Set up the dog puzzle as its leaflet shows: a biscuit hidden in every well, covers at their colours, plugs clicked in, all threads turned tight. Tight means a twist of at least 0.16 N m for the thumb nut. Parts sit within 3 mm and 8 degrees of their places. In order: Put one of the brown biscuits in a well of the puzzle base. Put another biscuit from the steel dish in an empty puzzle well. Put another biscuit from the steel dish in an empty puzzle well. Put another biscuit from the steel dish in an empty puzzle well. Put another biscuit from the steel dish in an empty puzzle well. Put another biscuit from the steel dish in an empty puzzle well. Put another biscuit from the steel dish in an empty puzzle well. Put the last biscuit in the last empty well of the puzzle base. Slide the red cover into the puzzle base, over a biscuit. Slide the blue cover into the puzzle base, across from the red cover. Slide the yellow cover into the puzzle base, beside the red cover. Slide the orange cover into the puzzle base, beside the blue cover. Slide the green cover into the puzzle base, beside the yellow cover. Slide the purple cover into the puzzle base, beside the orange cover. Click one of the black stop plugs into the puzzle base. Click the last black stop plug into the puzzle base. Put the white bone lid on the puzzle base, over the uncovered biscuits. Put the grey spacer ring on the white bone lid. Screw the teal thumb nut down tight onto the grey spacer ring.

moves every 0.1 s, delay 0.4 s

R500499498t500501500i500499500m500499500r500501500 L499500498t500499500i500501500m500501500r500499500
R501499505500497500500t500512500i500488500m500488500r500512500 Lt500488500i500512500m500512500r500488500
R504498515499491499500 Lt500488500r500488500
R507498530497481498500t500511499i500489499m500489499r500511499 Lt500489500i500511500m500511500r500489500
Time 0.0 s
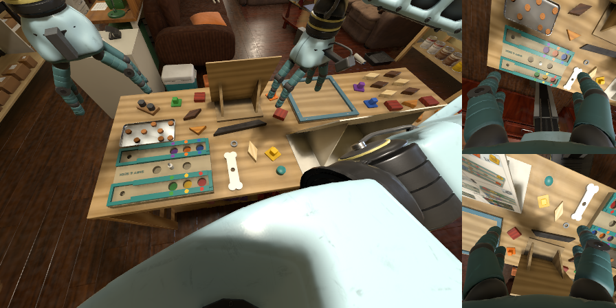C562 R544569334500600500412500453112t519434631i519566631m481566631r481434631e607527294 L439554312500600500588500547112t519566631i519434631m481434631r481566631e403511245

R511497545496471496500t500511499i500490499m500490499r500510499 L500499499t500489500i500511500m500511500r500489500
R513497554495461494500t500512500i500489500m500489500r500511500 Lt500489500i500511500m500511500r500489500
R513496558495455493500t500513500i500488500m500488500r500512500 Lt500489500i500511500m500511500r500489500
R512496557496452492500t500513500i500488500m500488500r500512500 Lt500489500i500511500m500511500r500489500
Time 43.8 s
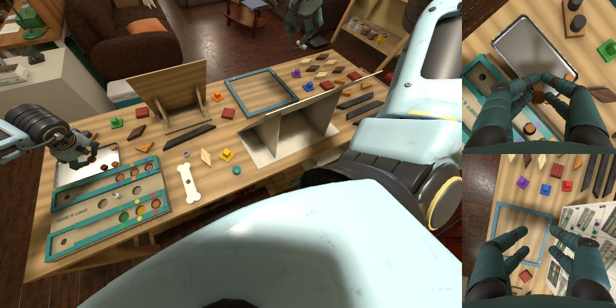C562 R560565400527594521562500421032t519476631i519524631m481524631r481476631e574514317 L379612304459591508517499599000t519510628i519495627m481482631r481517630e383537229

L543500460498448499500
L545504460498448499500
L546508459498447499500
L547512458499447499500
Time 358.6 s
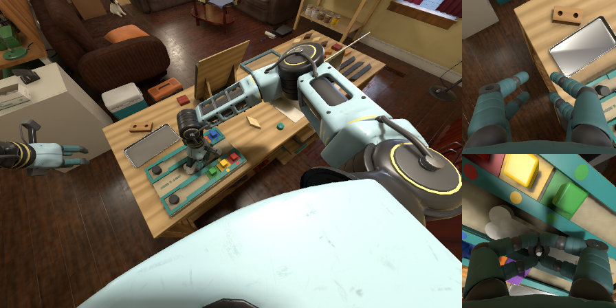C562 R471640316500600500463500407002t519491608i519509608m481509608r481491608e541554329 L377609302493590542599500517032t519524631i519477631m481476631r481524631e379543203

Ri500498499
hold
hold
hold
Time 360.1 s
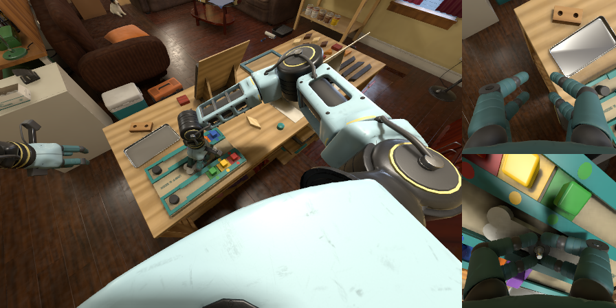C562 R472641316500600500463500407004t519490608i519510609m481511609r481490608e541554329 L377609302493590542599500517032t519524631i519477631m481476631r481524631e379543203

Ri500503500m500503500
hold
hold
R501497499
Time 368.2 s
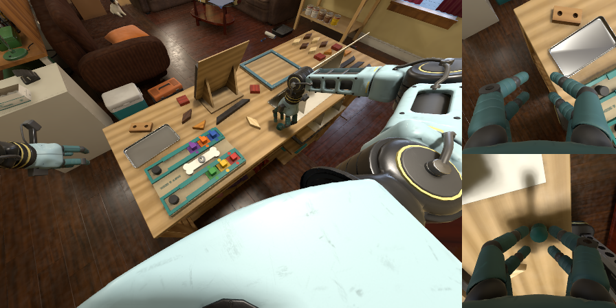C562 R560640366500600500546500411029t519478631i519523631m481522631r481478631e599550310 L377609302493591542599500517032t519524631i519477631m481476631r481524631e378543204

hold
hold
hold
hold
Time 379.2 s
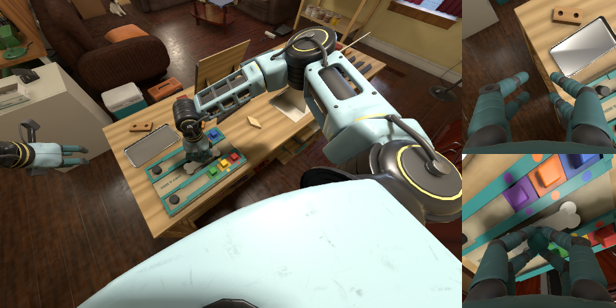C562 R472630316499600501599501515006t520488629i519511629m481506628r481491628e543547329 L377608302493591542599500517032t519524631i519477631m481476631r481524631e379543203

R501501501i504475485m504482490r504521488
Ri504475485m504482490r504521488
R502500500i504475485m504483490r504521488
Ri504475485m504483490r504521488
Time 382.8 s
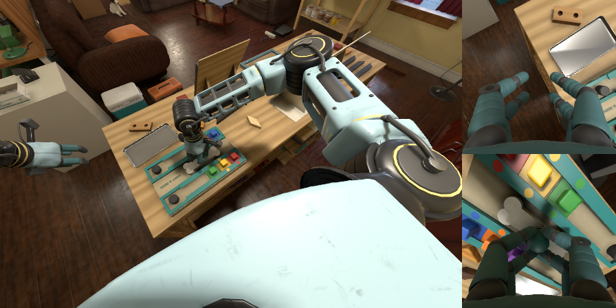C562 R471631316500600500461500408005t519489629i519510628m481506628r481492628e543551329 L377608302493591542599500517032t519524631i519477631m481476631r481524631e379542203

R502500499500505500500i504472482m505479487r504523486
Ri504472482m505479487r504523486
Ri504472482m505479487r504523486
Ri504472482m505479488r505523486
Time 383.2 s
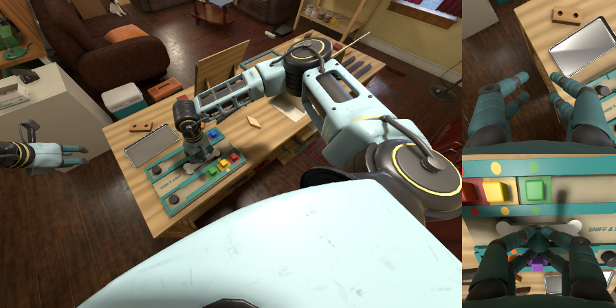C562 R471631316500600500417500444005t519489628i519510628m481506628r481492628e543552329 L377608302493591542599500517032t519524631i519477631m481476631r481524631e379543203

Rt499513494i502478488m503484492r502518491
Rt499505498i501492496m501494497r501506497
Rt500499500i500501500m500501500r500499500
Rt499497500i500503500m500503500r500497500
Rt499495500i500503500m500504500r500496500
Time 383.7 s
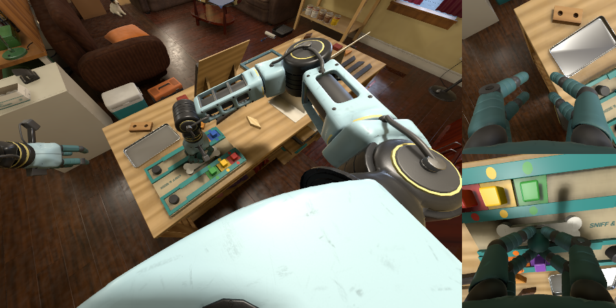C562 R471631316500600500416500446005t519489628i519510629m481506628r481492628e543552329 L377608302493591542599500517032t519524631i519477631m481476631r481524631e379543203

Rt499496500
Ri500502500m500503500
Rt500499500m500502500
R501499498500496500500t500501500m500502500
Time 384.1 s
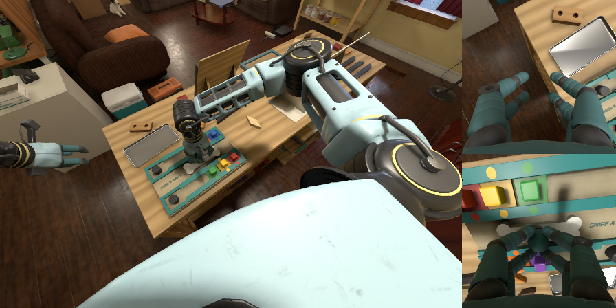C562 R471631316500600500416500446010t520487628i519513629m481508628r481490628e543552329 L377608302493591542599500517032t519524631i519477631m481476631r481524631e379543203

R501499498500475500500
R501499498500452500500
R502499498500434501500m500502501
R502499498500426501500m500503501
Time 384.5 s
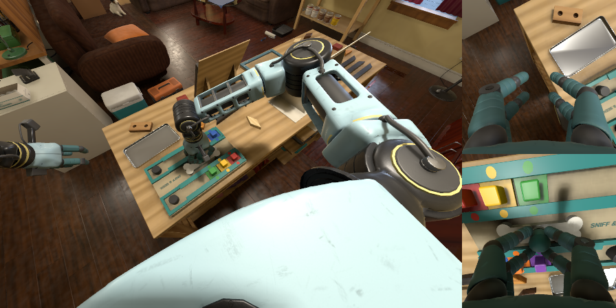C562 R471632316500600500416500446016t519483629i519516629m481511628r481487628e543552329 L377608302493591542599500517032t519524631i519477631m481476631r481524631e379543203

R503499498500423501500i500499499e498495500
R502499499500423500500
R502499499501424500500i500499500
R502499500501424500500i500499500
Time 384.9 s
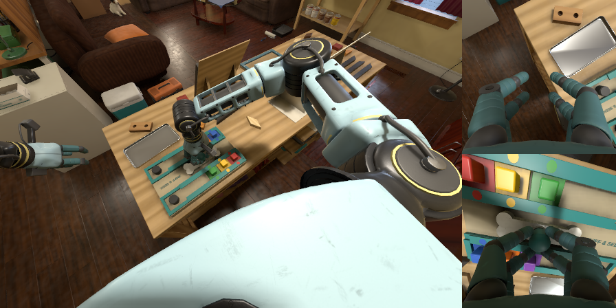C562 R471632316500600500455500411016t519484629i519517629m481512629r481486628e543551329 L377608302493591542599500517032t519524631i519477631m481476631r481524631e379543203

R502499500501424500500m500499500r500502499
R502499500500424500500
R502499500500424500500m500498500e499497500
R502499500500424501500r500502499
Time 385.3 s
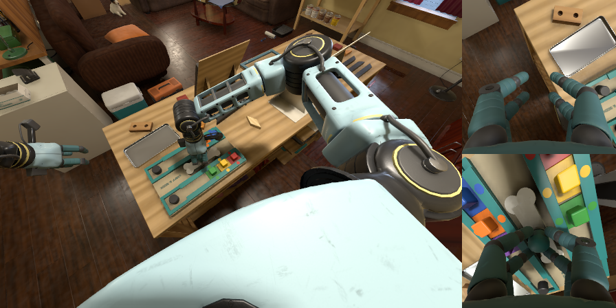C562 R471632316500600500540500409015t519484629i519516629m481513629r481485629e542550329 L377608302493591542599500517032t519524631i519477631m481476631r481524631e379543203

R502500500500424501500m500498499r500503499
R502500500501424501500e498495500
R501499501501424501500
R501499501501424500500
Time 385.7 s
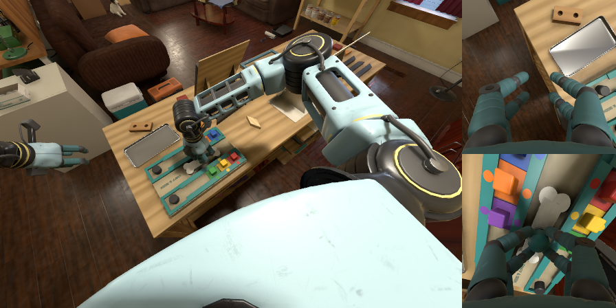C562 R471632316500600500596500473015t519484629i519516629m481512629r481486628e542549329 L377608302493590542599500517032t519524631i519477631m481476631r481524631e379543204

R501499500500424500500
R501499501500424500500
R501499501500424500500t500501500r500501500
R501499500500424500500m500501500
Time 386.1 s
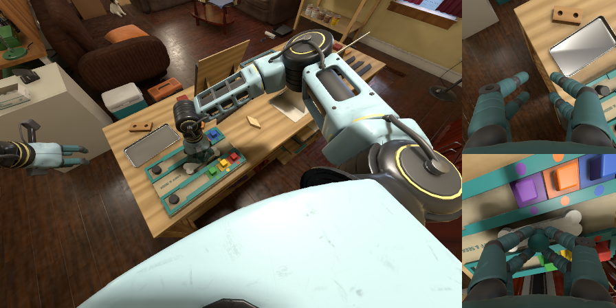C562 R471631316500600500582500557015t519484629i519516629m481511628r481487628e542548329 L377608302493591542599500517032t519524631i519477631m481476631r481524631e379543204

R501499499500424500500i500498500e498497500
R501499499500424501500i500499500m500501501
R501499499500424501500
R501499499500424500500i500498499
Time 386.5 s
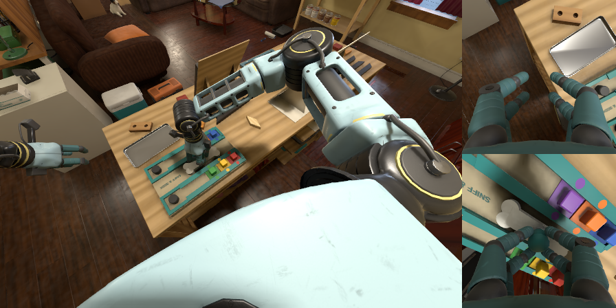C562 R471631316500600500508500600015t519485629i519516629m481510628r481487628e541547329 L377608302493591542599500517032t519524631i519477631m481476631r481524631e378543204

R501499499500424500500
R500499498500428500500i500497499m500502500r500499500e497498499
R501499498500448500500i500496499
Rm500501500
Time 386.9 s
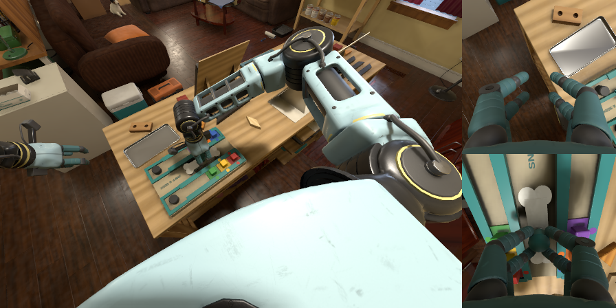C562 R472632316500600500428500570015t519485629i519517629m481510628r481487628e542547329 L377608302493591542599500517032t519524631i519477631m481476631r481524631e379543203

R501499498
R501499498500497500500i500496498
Ri500495498
Rm500503501
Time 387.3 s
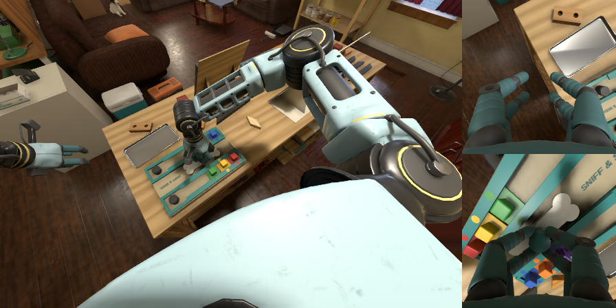C562 R472631316500600500400500504015t519485629i519517629m481510628r481487628e541546329 L377608302493591542599500517032t519524631i519477631m481476631r481524631e379543203

Rt500499500
Rt499495502i500503501m500503503r500499503
Ri500504502
hold
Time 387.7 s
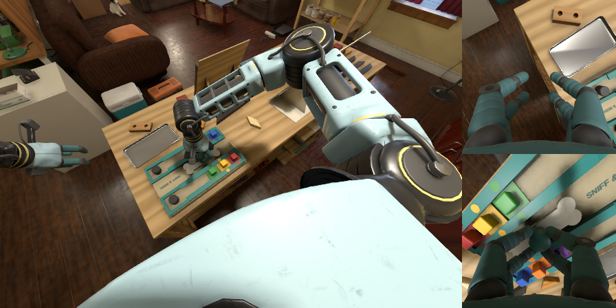C562 R472631316500600500400500498015t519485629i519517629m481510628r481487628e541546329 L377608302493591542599500517032t519524631i519477631m481476631r481524631e379543203

Rt500503500i500495500m500498500r500504499
Rt500514495i500480492m500484492r500518491
Rt500522490i500467483m500472482r500530482
Rt500521489i500467480m500470479r500528481
Rt500520490m500472481r500527483
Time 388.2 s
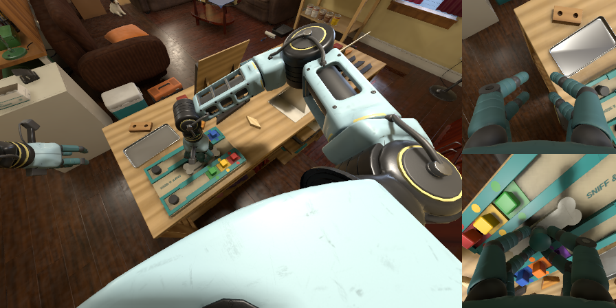C562 R471631317500600500400500498023t518481631i519520631m481510630r481486631e541546329 L377608302493591542599500517032t519524631i519477631m481476631r481524631e378543203

R502498497500514501500i500469482m500473482
R502498497500537500500
R502499498500550500500i500469481
R501500498500546500500
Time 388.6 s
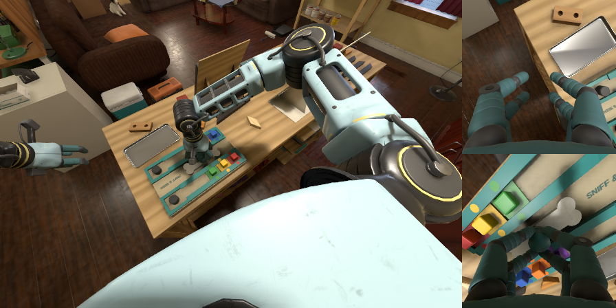C562 R472632316500600500400500498009t519488628i519513629m481505628r481493627e541546329 L377608302493591542599500517032t519524631i519477631m481476631r481524631e379542203

R501500498500537500500
R501499498500530500500
R501499498500527500500e500499500
R501499498500526500500
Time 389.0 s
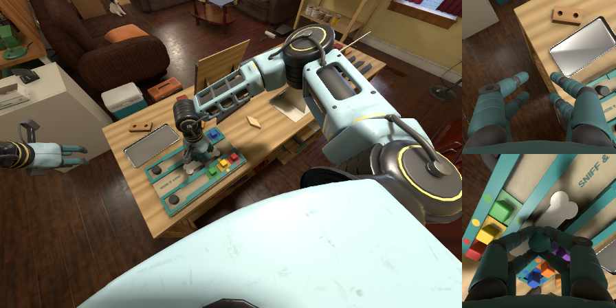C562 R472631316500600500406500535009t519488628i519513629m481504628r481493628e541546329 L377608302493591542599500517032t519524631i519477631m481476631r481524631e379543203

R501499499500535500500
R501500499500551500500
R501500499500565501500
R501500499500573501500e501501501
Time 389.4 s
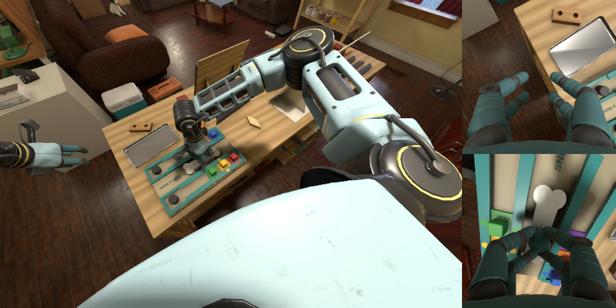C562 R472631316500600500424500565009t520488628i519513629m481504628r481493628e541547329 L377608302493591542599500517032t519524631i519477631m481476631r481524631e378542203

R500499499500575500500
R500499500500576500500
R500499500500576500500
R500499500500576500500
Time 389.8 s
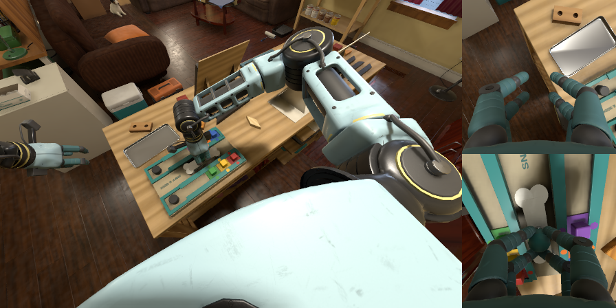C562 R472632316500600500473500596009t520488628i519513629m481504628r481493628e542548329 L377608302493590542599500517032t519524631i519477631m481476631r481524631e378543203

R501500501500576500500e499500500
R501500501500576500500
R501500501500576500500
R501500502500576500500
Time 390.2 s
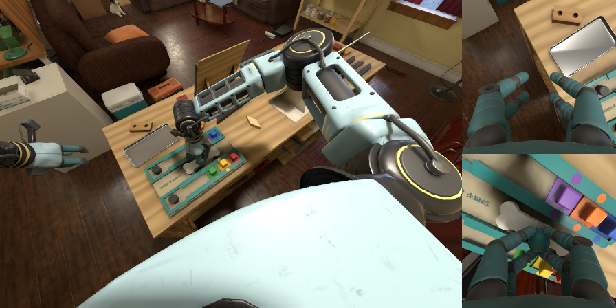C562 R471631316500600500557500582009t520488628i519513629m481504628r481493628e542548330 L377608302493590542599500517032t519524631i519477631m481476631r481524631e378543204

R502500502500576500500t499518491i501469481r500527482
R502500502500576500500i501469481
R503500502500576500500i501469481
R503500502500576500500i502469481e500501500
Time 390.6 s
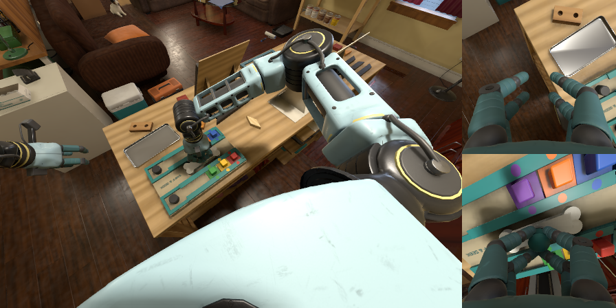C562 R471632316500600500600500509009t520488628i519513629m481504628r481493628e542549330 L377608302493590542599500517032t519524631i519477631m481476631r481524631e379543204

R503500501500576499500i502469481
R504500501500576499500i502469481
R504500501500576499500i502469481
R504500500500576500500i502469481
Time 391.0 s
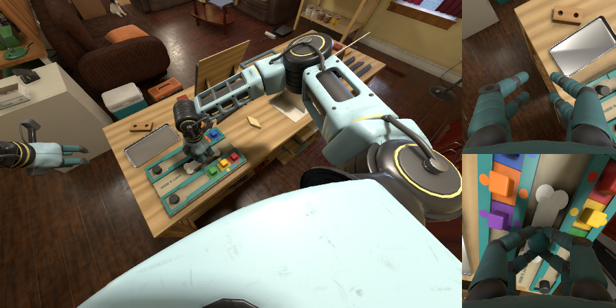C562 R471632316499600500570500429009t520488628i519513629m481504628r481494628e543550330 L377608302493590542599500517032t519524631i519477631m481476631r481524631e379543204

R504500500500576500500i502469481
R504499499500576500500i502469481e501503500
R504499499499563500500i502469481e501502500
R504500499499539500500i502469481
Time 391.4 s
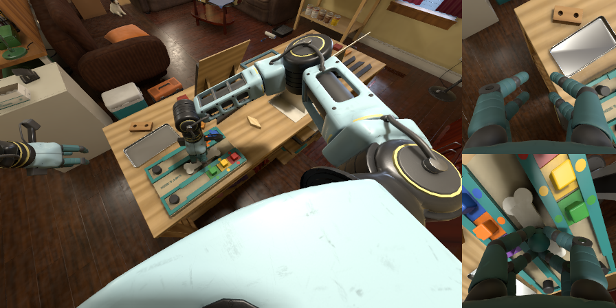C562 R471631316500600500490500401009t520488628i519513629m481504628r481494628e543551329 L377608302493591542599500517032t519524631i519477631m481476631r481524631e379543204

Ri502469481
R503500498500505500500i502469481
Ri503469481
Ri503469481
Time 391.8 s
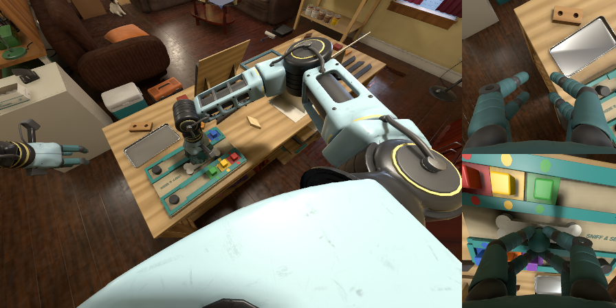C562 R471631316500600500421500439009t520488628i519513629m481504628r481494628e544551329 L377608302493591542599500517032t519524631i519477631m481476631r481524631e379542203

Ri503469481
R502499499500500500500t498518492i503469481
Ri503469481
Ri503469480
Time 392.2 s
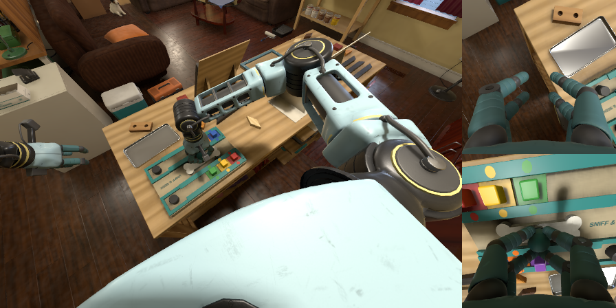C562 R471631316499600500416500446009t520488628i519513629m481504628r481494628e544552329 L377608302493591542599500517032t519524631i519477631m481476631r481524631e379543203

Rt499519491i503470481
Ri503470481
R501500500500500500500i503470481
Rm500474481r500526482
Rm500475481r500525482
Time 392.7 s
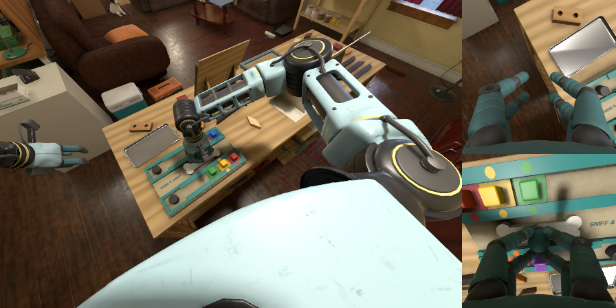C562 R471631316500600500415500447009t519487629i519513629m481504628r481494628e543552329 L377608302493591542599500517032t519524631i519477631m481476631r481524631e379543203

R502499499r500524483
Rt499515493i500476487m500482487r500518488
Rt500505498i500491497m500496497r500504497
Rt500499500i500501500m500505500r500496500
Rt500497500i500503500m500507501r500493501
Rt500496500i500503499m500508501r500492501
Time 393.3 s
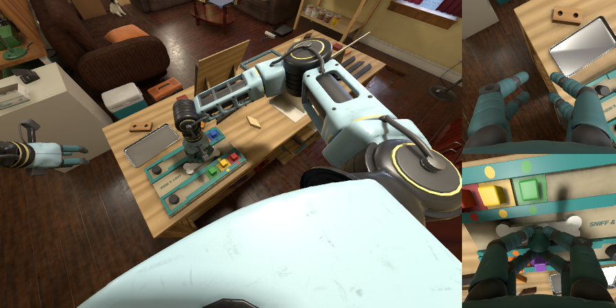C562 R471631317500600500415500447009t519487629i519513629m481504627r481494627e543552329 L377608302493591542599500517032t519524631i519477631m481476631r481524631e379543203

Rm500505501r500495501
Rr500498500
Rt500501500i500501500m500499500r500501500
R501500500500496500500
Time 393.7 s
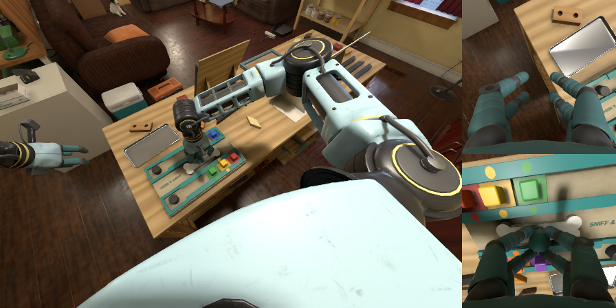C562 R471631317500600500415500447017t520484629i519517630m481510628r481488628e543552329 L377608302493591542599500517032t519524631i519477631m481476631r481524631e379543203

R502500499500475500500m500498500
R503500498500451500500r500501500
R503500498500434500500m500498500
R503500499501427500500r500501500
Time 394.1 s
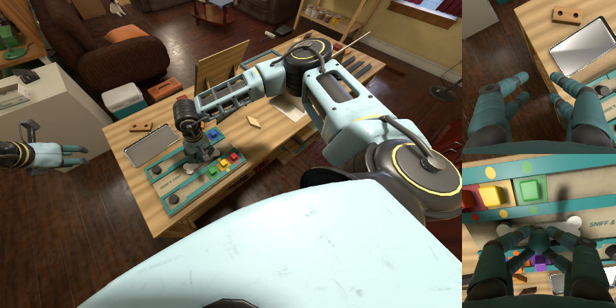C562 R471631317500600500416500446018t520483629i519518629m481511628r481486628e543552329 L377608302493591542599500517032t519524631i519477631m481476631r481524631e379543203

R503500499501425500500m500497500e497494500
R503500499501424500500i500498500r500501500
R503500499500424500500m500496499r500502500
R505499499500424500500
